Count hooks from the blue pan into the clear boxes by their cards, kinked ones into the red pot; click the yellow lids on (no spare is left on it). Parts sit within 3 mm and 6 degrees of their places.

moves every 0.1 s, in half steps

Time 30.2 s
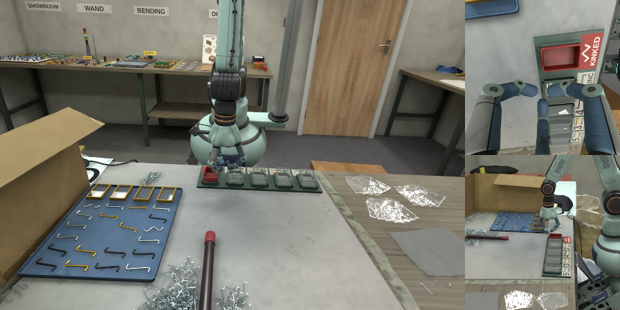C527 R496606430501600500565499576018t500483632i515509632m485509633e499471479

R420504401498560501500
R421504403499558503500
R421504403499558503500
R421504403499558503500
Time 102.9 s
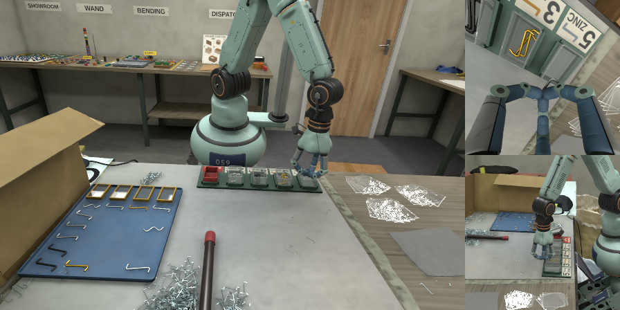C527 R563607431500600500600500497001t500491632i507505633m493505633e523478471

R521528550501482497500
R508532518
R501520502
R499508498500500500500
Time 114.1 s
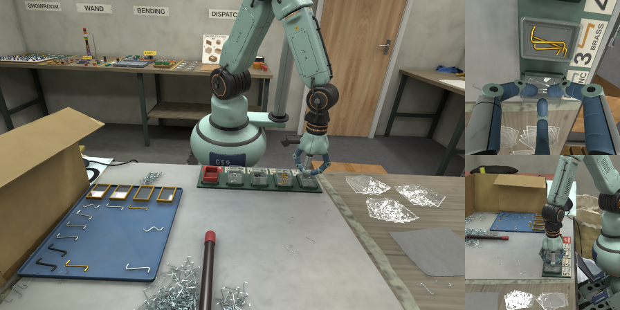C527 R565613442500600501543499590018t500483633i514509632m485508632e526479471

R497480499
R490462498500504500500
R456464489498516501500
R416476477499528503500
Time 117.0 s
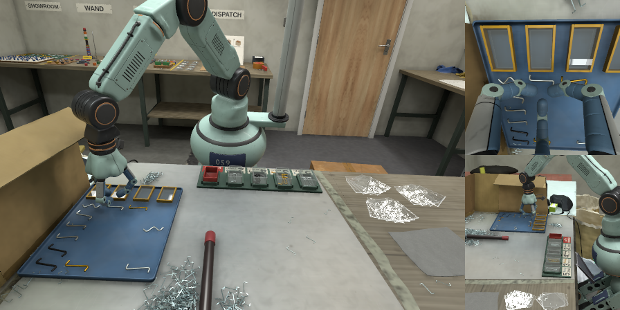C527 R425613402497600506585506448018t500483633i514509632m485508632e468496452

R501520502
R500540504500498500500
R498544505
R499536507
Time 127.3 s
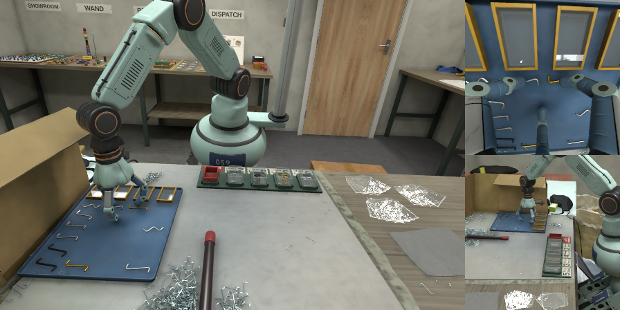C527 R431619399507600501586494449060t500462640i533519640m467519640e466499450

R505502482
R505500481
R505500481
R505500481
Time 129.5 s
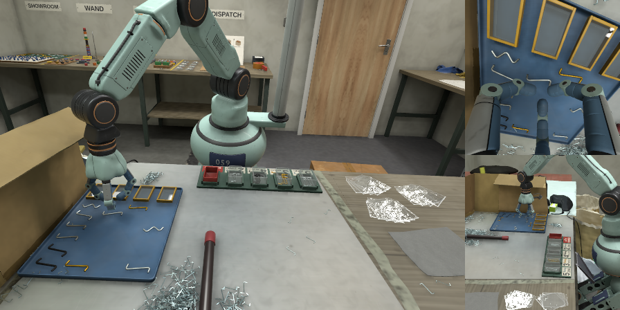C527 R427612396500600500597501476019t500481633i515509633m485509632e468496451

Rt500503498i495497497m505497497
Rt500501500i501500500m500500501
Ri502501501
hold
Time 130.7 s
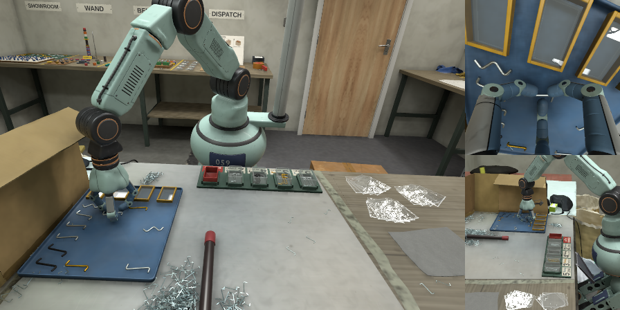C527 R427622397500600500597501476017t500483632i514508632m485508632e466501448

hold
Rt500505500i496498500m504498500
hold
Rt500505500m504498500
Rt500504500i496498500m504498500
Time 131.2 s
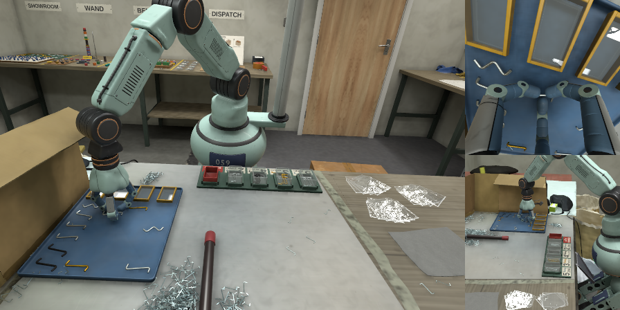C527 R427622397499600500597501476009t500488632i511506632m489506632e466501448

Rt500504500i496498500m504498500
Rt500504500i496498500m504498500
Rt500504500i496498500m500501500
Rt500505500i495497500
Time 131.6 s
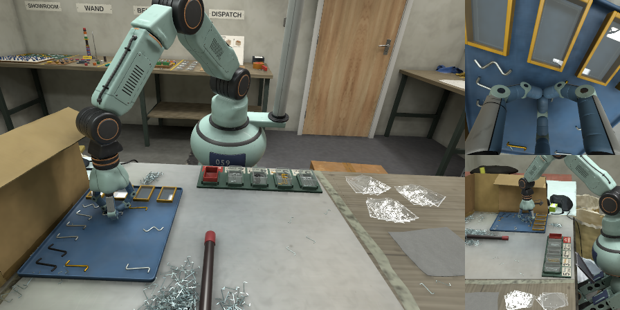C527 R427622397499600500597501476003t500491633i508505633m491505633e466501448

Rt500501499i499500499m501499499
Rt500502498i497498497m504497498
Rt500502497i496498496m506496497
hold
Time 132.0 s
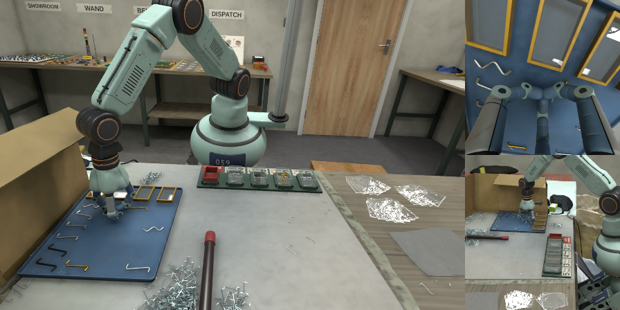C527 R427622397499600500597501476002t500492633i507504633m491506632e466501448

hold
hold
R500486500499498498500
R507470501499496498500
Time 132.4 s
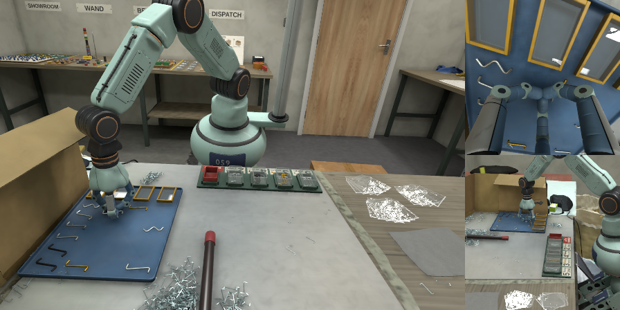C527 R427620397500600500597500477002t500492633i508503633m491505632e466500449

R527450508500488500500
R551440513500478500500t500504497i494498496m507496496
R587456519500470500500t500505496i493497495m507496495
R618480525500466500500
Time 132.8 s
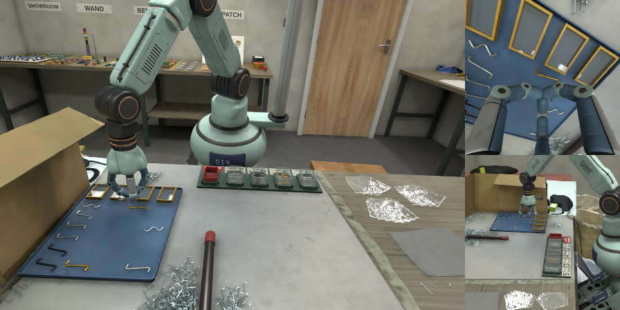C527 R442610401500600499600500495001t500492633i507503633m491505632e474490455

R631492526500466500500
R634494527502466499500
R634496527502468499500
R631496526499468498500
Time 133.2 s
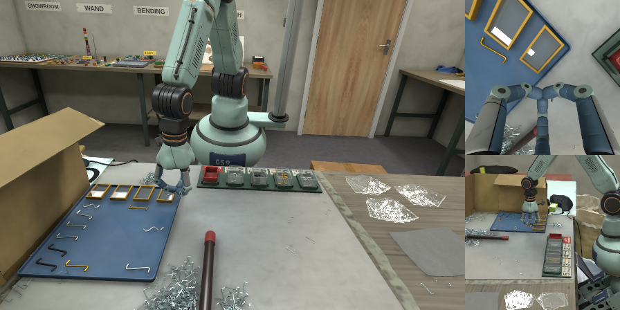C527 R471609407499600500598501520001t500492633i507503633m491505632e488482461

R634496527501466497500
R631494526501466497500
R630496524501466497500
R633496525501466497500
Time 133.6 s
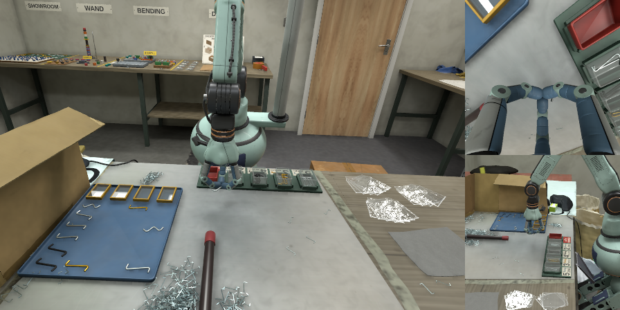C527 R500608413499600500590501544001t500492633i507503633m491505632e499477466

R631496526499468498500
R633494525499468498500
R633496525502466499500
R632496524502466499500
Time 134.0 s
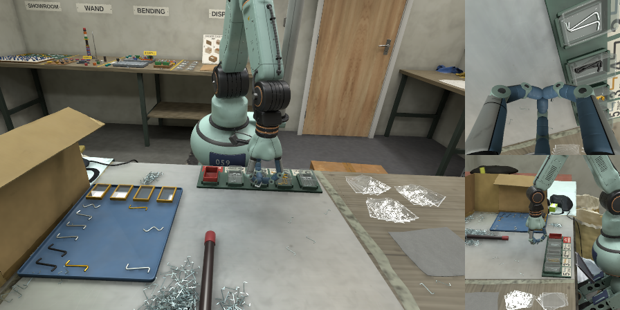C527 R525607419499600500578501563001t500492633i507503633m491505632e508476469

R636496527501466497500
R630496533501468497500
R619500553501466497500
R605504572501464497500
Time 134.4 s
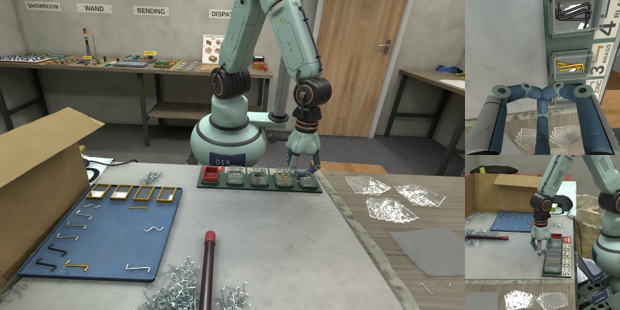C527 R556607430499600500556501583001t500492633i507503633m491505632e518477470

R575512583501468497500
R548520582501476497500
R524528551502486499500
R509532520
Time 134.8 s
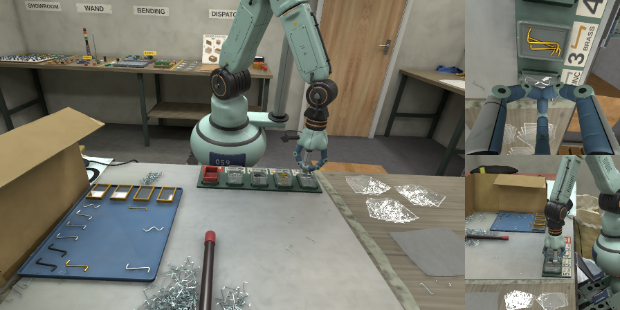C527 R565611444499600500542500591001t500492633i507503633m491505632e524477473

R501522502
hold
R500500500499500498500
hold
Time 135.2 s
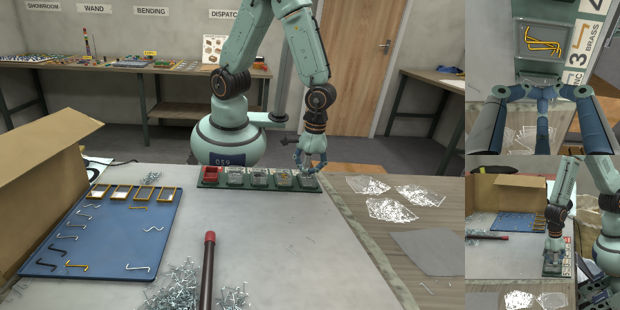C527 R565613444500600500542500591001t500492633i507503633m491505632e526478472

hold
Rm508495495
Rt500502497i496499496m505497496
Rt500496499i502502499m499501499
Rt500492500i507505500m495503500
Rt500491501i508506501m494504501
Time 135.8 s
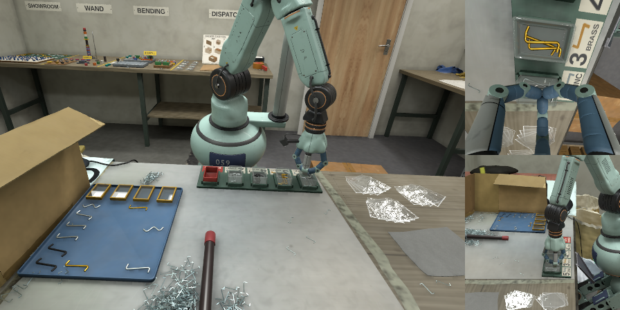C527 R565613444500600500542500591006t500489632i509505632m490506631e526478472

hold
Rt500498500i503502500
hold
hold
Ri501500501m499500501
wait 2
R500498500
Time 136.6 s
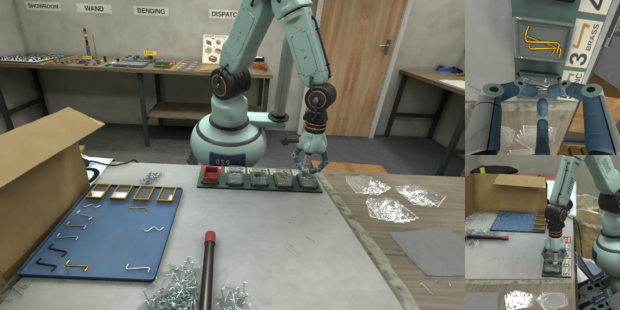C527 R565613444500600500542500591017t500483632i514509632m486508632e526478472

R499480498
R493462494500504500500
R468464477500522500500
R441476454500540500500
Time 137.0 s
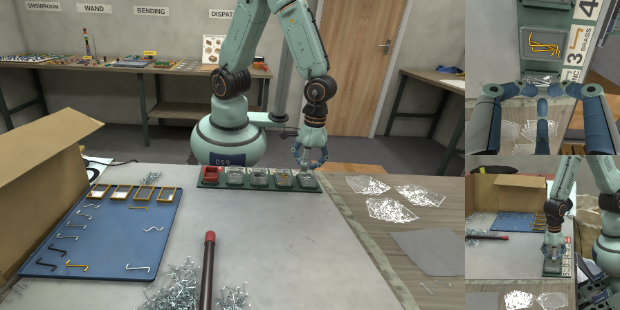C527 R562607442501600500548500588018t500483632i515509633m485508633e521475475

R420488435501554502500
R408498428501562502500
R405502426498566501500
R404502424498564501500
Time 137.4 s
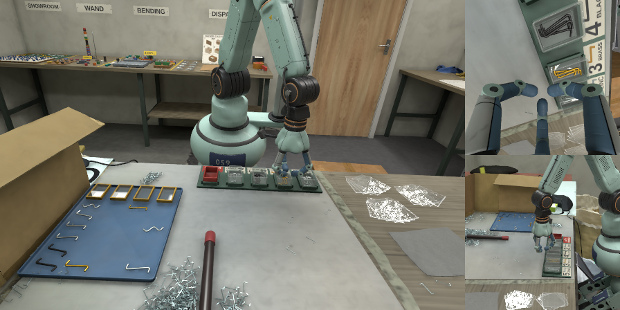C527 R543606426501600500581499558018t500483632i515509633m485508633e513475472

R404502424501564502500
R404502424499566503500
R404502424499566503500
R404502424499566503500
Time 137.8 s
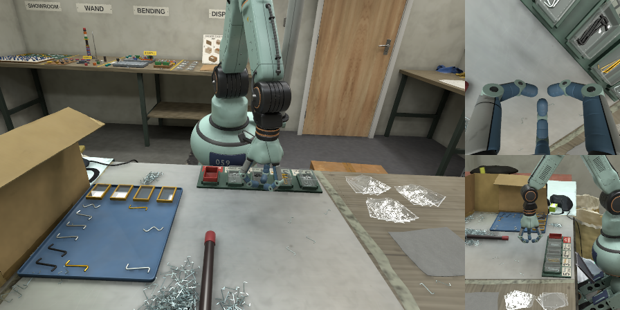C527 R522606410501600500599499513018t500483632i515509633m485508633e507478465

R404504424499564503500
R404502424498564501500
R405502426498564501500
R404502424499566503500
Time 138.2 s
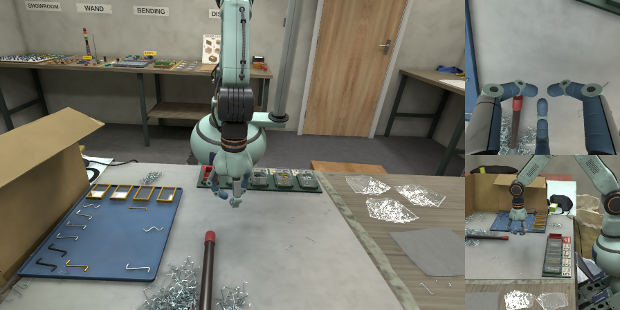C527 R501607393501600500593499464018t500483632i515509633m485508633e500484456

R406504423499564503500
R407502425499564503500
R404502424499564503500
R404504424498564501500
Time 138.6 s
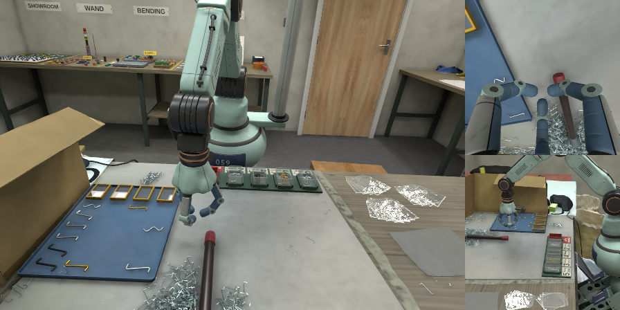C527 R480607376500600501565500424018t500483632i515509633m485508633e492494446

R407506425498564501500
R407510427498562501500
R418518435499556503500
R431522445499550503500
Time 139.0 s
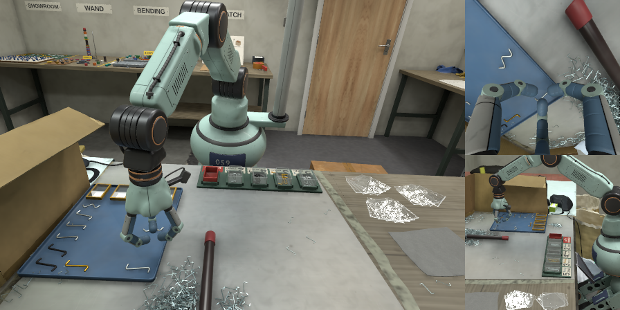C527 R461609361500600501525501403018t500483632i515509633m485508633e482510436

R450518460498536501500
R469512474498522501500
R484506489
R497502497498502501500
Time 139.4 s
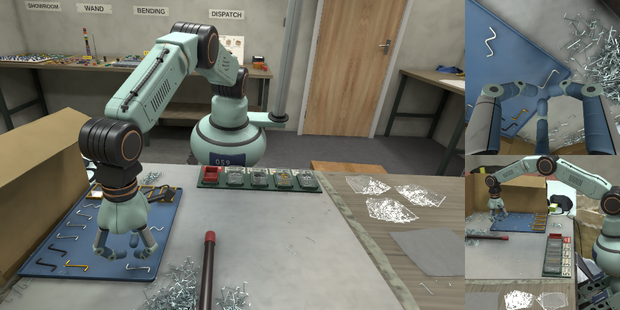C527 R453612354500600500506500400018t500483632i515509633m485508633e478519432

hold
R502500499500500500500
hold
hold
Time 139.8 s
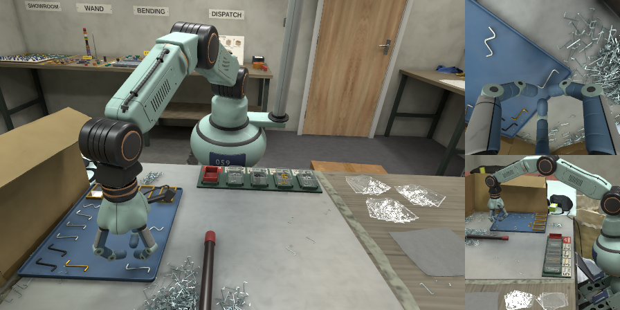C527 R453612354500600500505500400018t500483632i515509633m485508633e478519432

hold
R504522494496502500500
R507542491491504499500
R508548492491502499500
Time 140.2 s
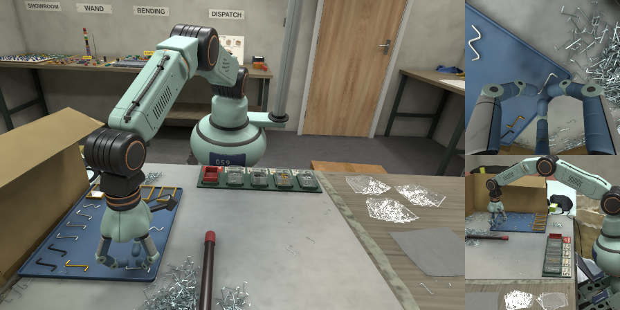C527 R454618353500600496504496400018t500483632i515509633m485508633e478520431

R504538494494502501500
R503522497
R502508499498500501500
hold
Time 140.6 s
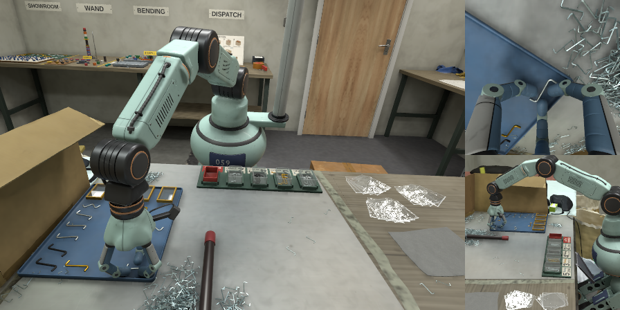C527 R455622352500600494503494400018t500483632i515509633m485508633e478522431

hold
Rt500504501i495497500m505498500
hold
Rt500504501m505497500
Rt500504500i495497499m505497499
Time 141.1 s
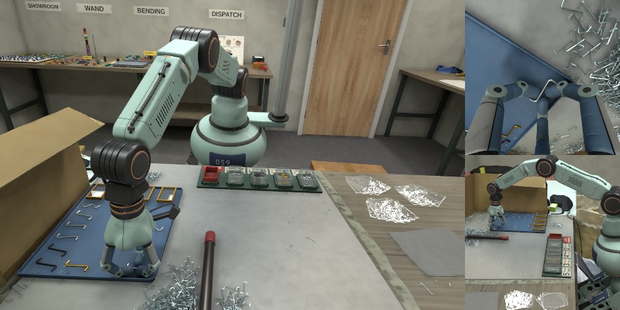C527 R455622352500600494503494400009t500488632i511506633m489506633e478522431

Rt500504500i495497499m505497499
Rt500504500i495497500m505497500
Rt500499500i496497500m505497500
Rt500501499i498499498m502498498
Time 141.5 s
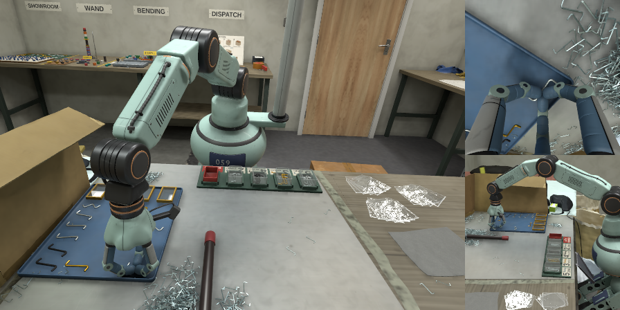C527 R455622352500600494503494400002t500490633i507505634m493505634e478521431

Rt500503498i496497496m504497496
Rt500504497i496498495m504498495
hold
hold
Rt500504498i495496496m505496496
Ri494496496
Rt500505497i494496495m506496495
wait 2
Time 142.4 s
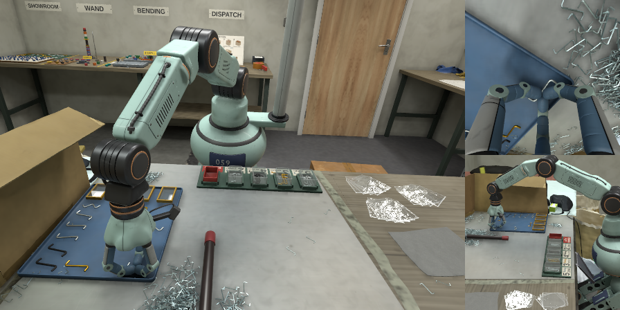C527 R455622352500600494503494400002t500490632i507505633m493505633e478522431

R501486502500498500500
R504470505500496500500
R518452516500486500500
R538444532502474499500
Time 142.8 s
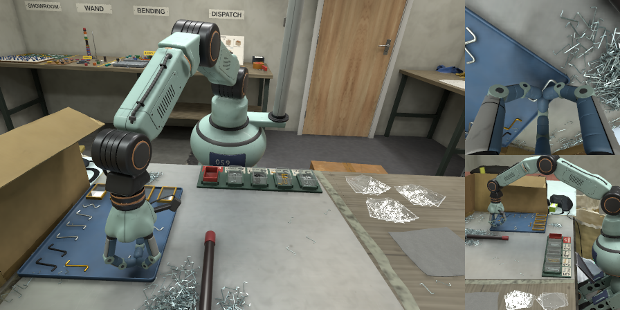C527 R456616354500600494508494401002t500490632i507505633m493505633e479516433

R569456549503466501500
R594478562503462501500
R606490570503462501500
R609494571502462499500
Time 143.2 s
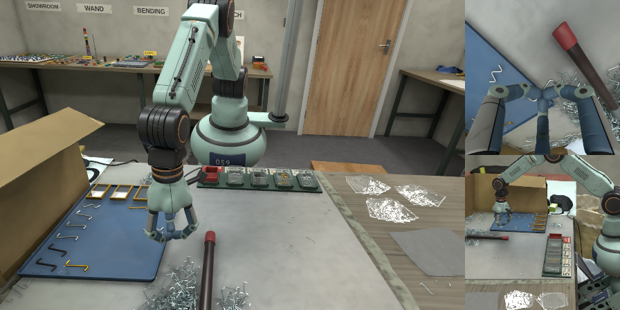C527 R475610367500600495535495406002t500490632i507505633m493505633e489500441

R611496572502460499500
R611496572503460501500
R609494571503460501500
R610494573502460499500
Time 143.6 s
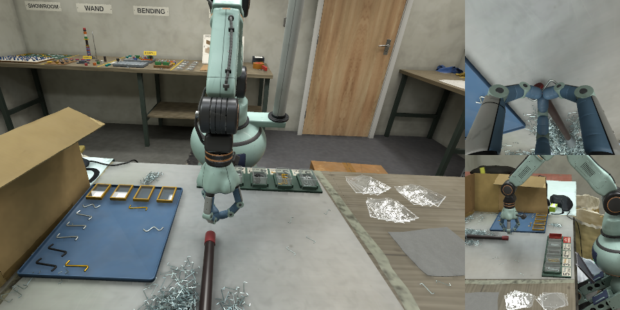C527 R499609383501600496561496421002t500490632i507505633m493505633e499489451

R609494571502460499500
R611494570503460501500
R608496569503460501500
R609496571503460501500
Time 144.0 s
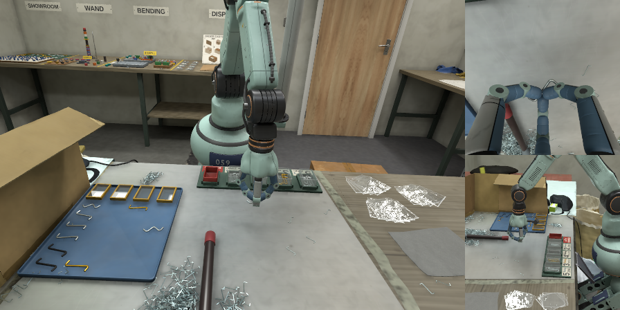C527 R520608396501600496580497440002t500490632i507505633m493505633e508482459

R609496571504460500500
R608494569504462498500
R607496571502462499500
R605496577502460499500
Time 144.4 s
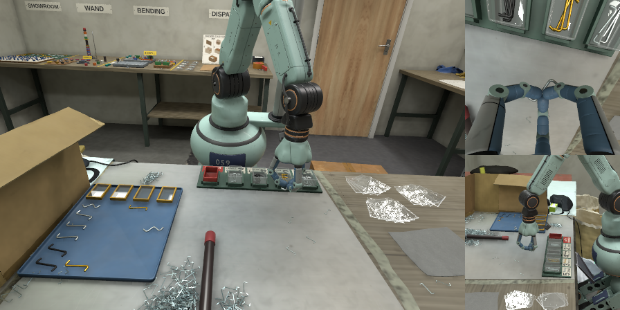C527 R544607412500600498594499466002t500490632i507505633m493505633e516479465

R594500588502458499500
R580504594503460501500
R559512592503466501500
R540520578502472499500
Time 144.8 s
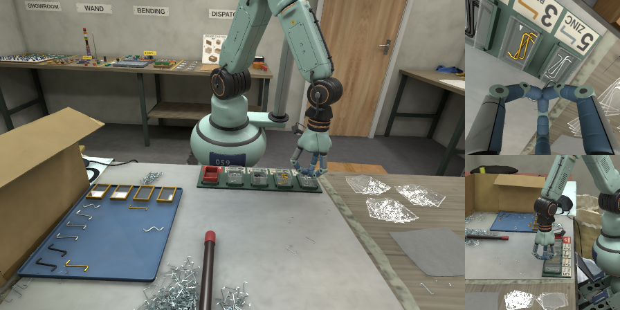C527 R563607432499600499600501497002t500490632i507505633m493505633e523477471

R520528546502484499500
R507530517
R502522504502500499500
hold
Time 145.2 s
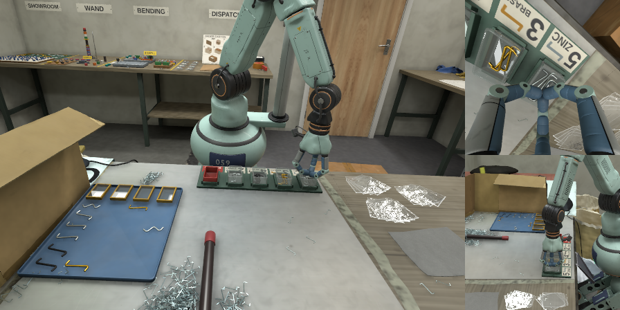C527 R567613441499600499600501506002t500490632i507505633m493505633e527479470

hold
hold
hold
Rt500500501i497498499m502498499
Rt500479513i518509512m482509512
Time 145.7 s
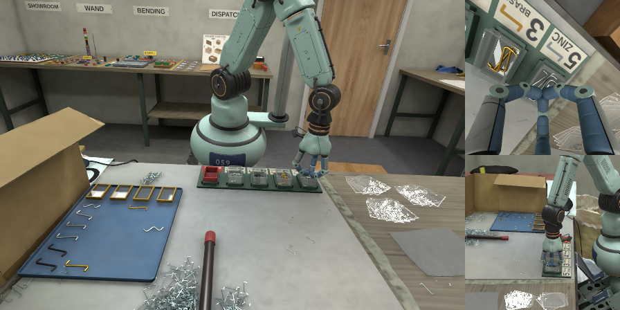C527 R567613441500600500600500506002t500490632i507505633m493505633e527479470

Rt500450516i542524515m458524515
Rt500446513i550528511m450529512
Rt500437506i552533503m445535504
Rt500429499i554536496m441539497
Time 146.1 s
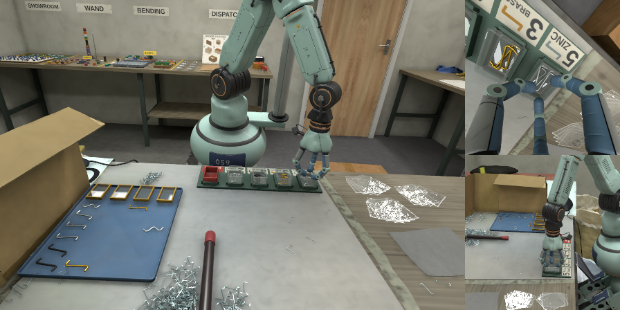C527 R567611441500600499600500506031t500480641i526508644m478505642e526478471

Rt500420494i559543491m434545491
Rt500416491i564548486m428550486
Rt500412488i568550482m425552482
Ri568551479m426552481
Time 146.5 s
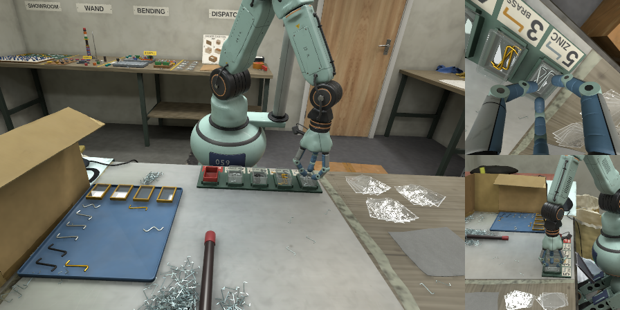C527 R567611441500600501600500506030t500483644i527510646m478507644e526478471

Rt500411487i569549479m426552481
Rt500411488i568549479m427552481
Ri568550479m427553480
hold
Ri567550479m427553480
Ri567551478m428554480
hold
Rt500411489i566551479m428555480
Ri566552479
